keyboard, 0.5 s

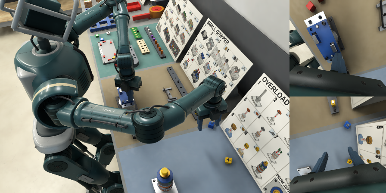R 197 829 681, 0 100 -1, 97 0 26, 63. L -125 845 878, 0 100 0, 94 0 -35, 0. Base. Camera 938, -5 69 72, 100 7 0

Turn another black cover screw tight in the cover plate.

L> f1 w1 e63
